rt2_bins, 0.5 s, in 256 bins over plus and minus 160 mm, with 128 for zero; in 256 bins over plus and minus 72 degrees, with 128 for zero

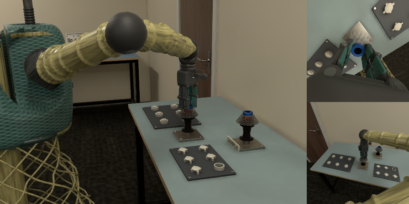R 606 -398 151, 0 1 -100, -95 -31 0, 35. Base. Camera -95 -1577 564, 40 87 -28, 91 -42 -3

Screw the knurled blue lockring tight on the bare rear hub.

0 128 128 128 128 128 121 195 128 128 128
